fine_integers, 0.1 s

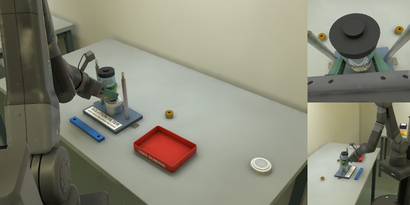R 520 -150 97, 46 -61 -64, -80 -60 1, 55. Camera -444 -193 668, 83 -10 -55, -14 -99 -4
52028,-14958,9666,22803,-11364,10557,5545

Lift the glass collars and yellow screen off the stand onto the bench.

52281,-11765,10206,22769,-11340,10577,4547
